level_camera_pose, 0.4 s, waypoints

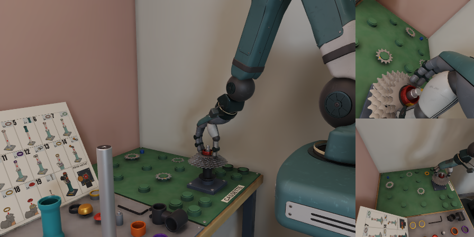R 90 284 872, -1 100 1, -55 -2 83, 53, tips 15 12 125, 21 79 125, 5 82 125. Base. Camera 405, 0 20 98, 100 1 0
R523571468499600501445498583053t500500500i500500500m500500500 B500500500

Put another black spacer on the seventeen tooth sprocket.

R523571468499600501445498583044t500507499i500497500m500498500
